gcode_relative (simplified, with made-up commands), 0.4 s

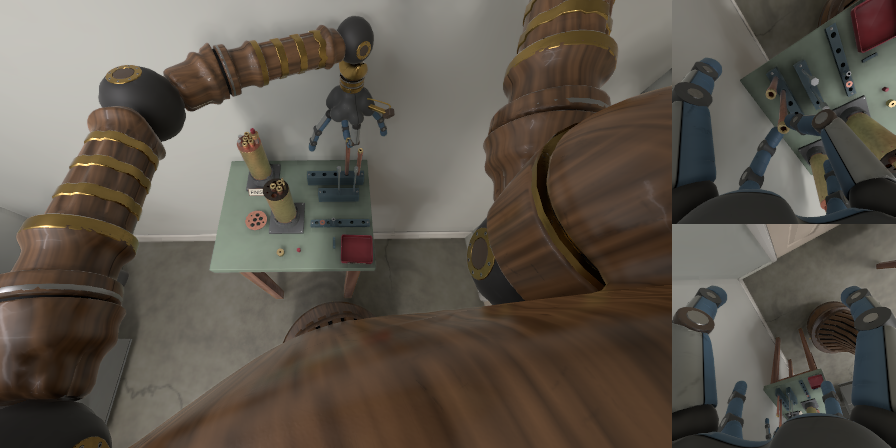R 108 -751 427, 0 0 -100, 0 100 0, 195, tips 0 -110 179, 109 0 179, 0 109 179, -109 0 179. L 611 -277 230, -1 0 -100, -99 11 1, 10, tips 0 15 178, 115 0 177, 0 -15 178, -116 0 176. Base. Camera 94 -28 829, 39 -16 -91, -37 -93 0

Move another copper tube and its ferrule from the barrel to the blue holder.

T2 G91 G1 X0.1 Y-0.3 Z-5.0 A0.0 B0.0 C0.0 S0.0
